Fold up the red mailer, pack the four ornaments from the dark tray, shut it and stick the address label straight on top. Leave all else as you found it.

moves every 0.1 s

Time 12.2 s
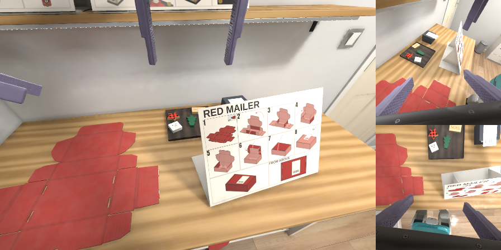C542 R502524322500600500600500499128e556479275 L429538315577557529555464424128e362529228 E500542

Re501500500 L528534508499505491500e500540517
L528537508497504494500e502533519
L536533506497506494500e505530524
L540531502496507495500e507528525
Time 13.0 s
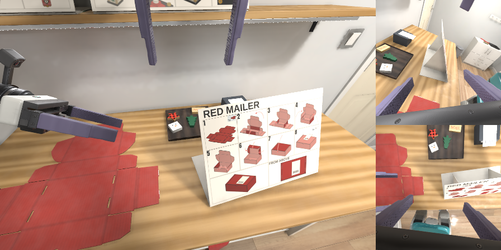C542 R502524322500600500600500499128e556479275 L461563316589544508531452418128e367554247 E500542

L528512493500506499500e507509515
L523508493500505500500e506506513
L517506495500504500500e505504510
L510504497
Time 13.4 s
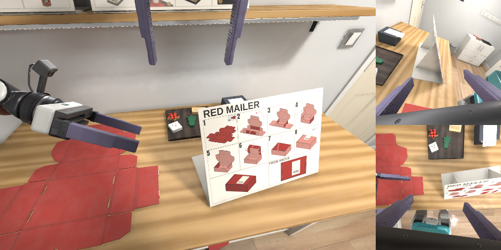C542 R502524322500600500600500499128e556479275 L471567313590544501524451416128e370557253 E500542

hold
L500500500500500500500
L500500500
hold
L501500500500500500460
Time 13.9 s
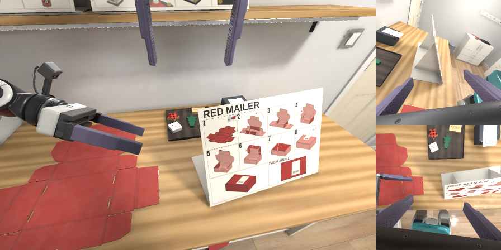C542 R502525322500600500600500499128e556479275 L472567313590544500524451416128e370558253 E500542

L516507500500500500460
L537518501500500500460
L551524501499500500460
L554525501499500500460
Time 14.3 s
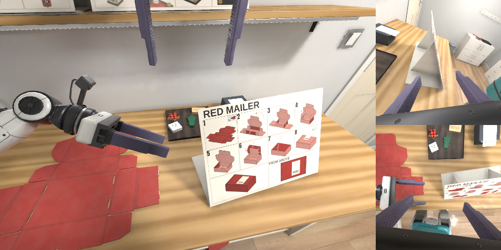C542 R502525322500600500600500499128e556479275 L489575313590544499524450417088e376564260 E500542

L554525500500500500462e525519526
L553525500500499500460e527517525
L547522501500499500473e526516522
L539518501e524513518
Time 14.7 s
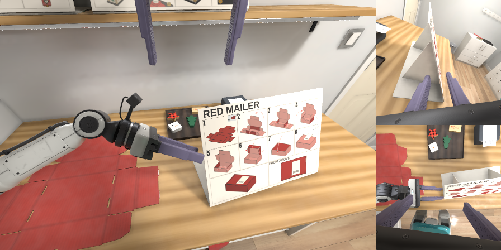C542 R502524322500600500600500499128e556479275 L511585312590544499523450417040e388572271 E500542

L532516501e521511513
L527514500500500500460e519509511
L518510500
L507503501
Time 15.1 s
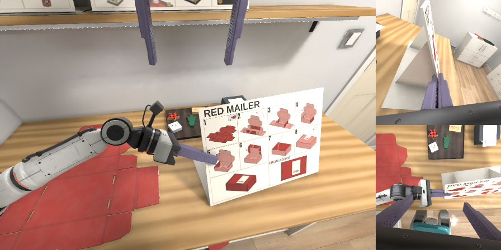C542 R502524322500600500600500499128e556479275 L521589313590543499523450417003e396576276 E500542

hold
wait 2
L502501500
L506501501
L513501502
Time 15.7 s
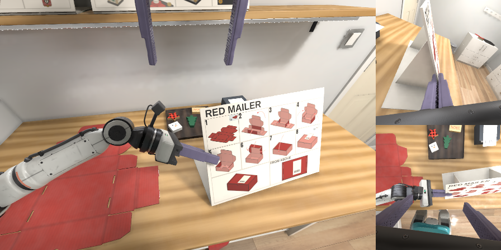C542 R502524322500600500600500499128e557479275 L522589313590543499523450417003e397576277 E500542

L518501503
L525501503
L530501503
L535501504
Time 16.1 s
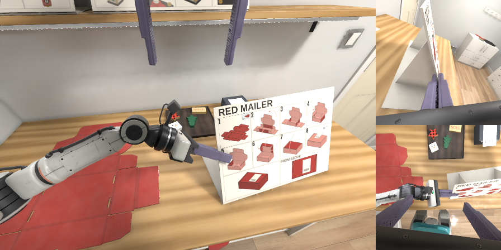C542 R502524322500600500600500499128e557479275 L532589314590543499524450417003e405577282 E500542

L538501505
L541501505
L544501505
L546501506e540496514
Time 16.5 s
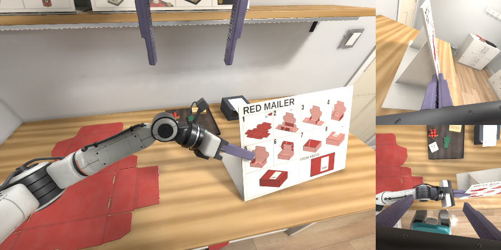C542 R502524322500600500600500499128e556479275 L547589316590543499523450417003e421577289 E500542

L547501506e542494512
L546501506e542495508
L545501506e542495505
L543501506e541494503
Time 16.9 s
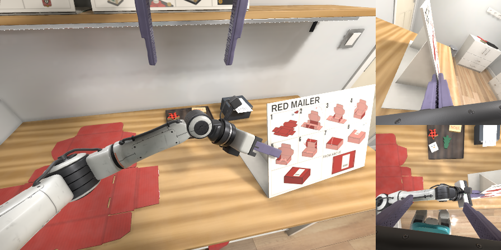C542 R502524322500600500600500499128e556479275 L570589318590543499523450417003e440575293 E500542

L540501505e539493501
L535501505e535492499
L531501504
L526501504
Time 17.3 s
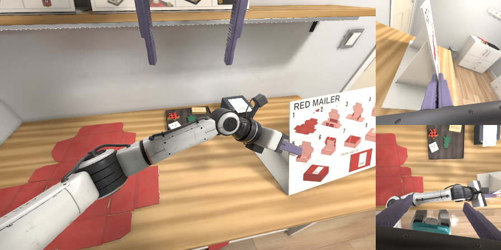C542 R502524322500600500600500499128e556479275 L586589320590543499523450417003e456571292 E500542

L521501503
L514501503
L509501502
L504501502
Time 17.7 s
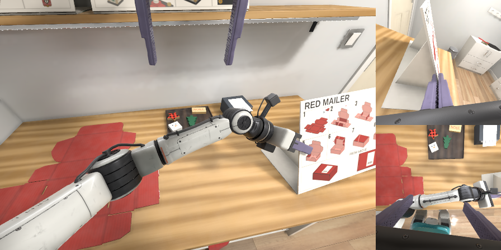C542 R502524322500600500600500499128e556479275 L592589321590543499523450417003e464570291 E500542

hold
hold
L500500500
hold
hold
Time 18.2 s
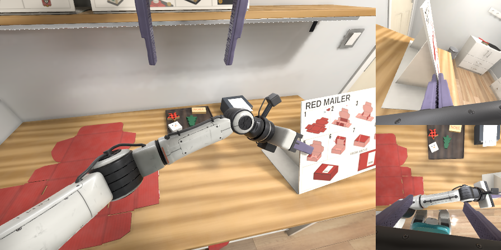C542 R502524322500600500600500499128e556479275 L593589321590543499523450417003e464569291 E500542

hold
L500500500500500500537
hold
hold
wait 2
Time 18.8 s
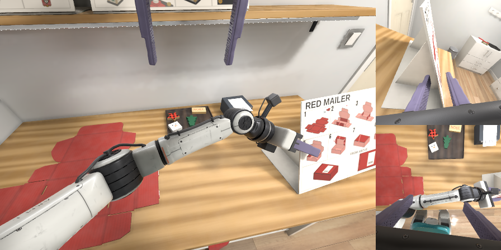C542 R502524322500600500600500499128e556479275 L593590321590543499523450417040e464570291 E500542

hold
L494497501
L479490501
L464485501500499500518
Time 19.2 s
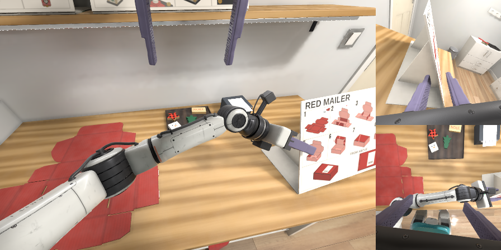C542 R502524322500600500600500499128e556479275 L587587321590543500524450417040e459570292 E500542

L455484501
L449489502500499501500
L441499505499498503500e446501502
L435507507498495506500
